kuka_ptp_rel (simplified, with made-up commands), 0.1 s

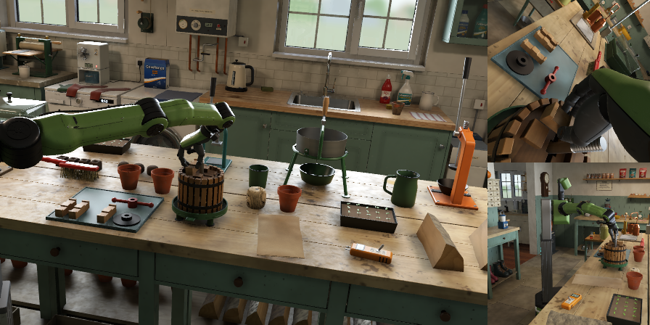R joints -51 106 25 90 52, 360 -683 197, 19 -12 -97, 53 85 0, 21, tips 15 30 124, 23 66 126, 6 66 125, -10 43 56. Torso joints 720. Base. Camera -1182 -259 766, 88 -35 -33, -35 -94 7

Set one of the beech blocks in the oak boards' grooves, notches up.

PTP_REL {A1 -0.45, A2 0.02, A3 -0.03, A4 -0.40, A5 -0.27}
GRIP(6.1)
SET_thumb({thumb_x 0.0, thumb_y -1.9, thumb_z 0.9})
